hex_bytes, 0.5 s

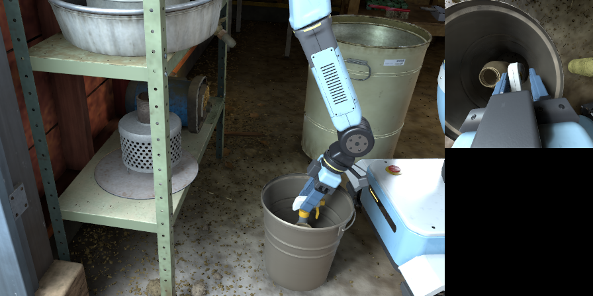R 243 704 931, -40 91 4, 10 0 99, 44. Camera 901, 1 51 86, 100 -3 0

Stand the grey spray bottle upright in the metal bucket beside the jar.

8798016F3800800800883
